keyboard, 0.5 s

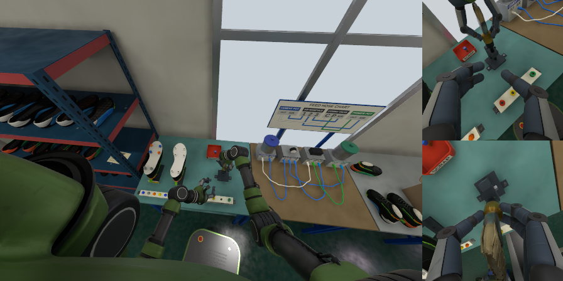R 91 849 434, 1 100 -2, 85 -2 -53, 24, tips 0 -21 144, 12 19 146, -12 20 146. L -1 812 299, 47 57 67, 62 32 -71, 29, tips 0 24 146, 12 -22 146, -12 -22 146. Base. Camera 1023, 0 79 61, 100 0 0

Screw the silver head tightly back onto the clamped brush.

R> r1 w1 e26 x15
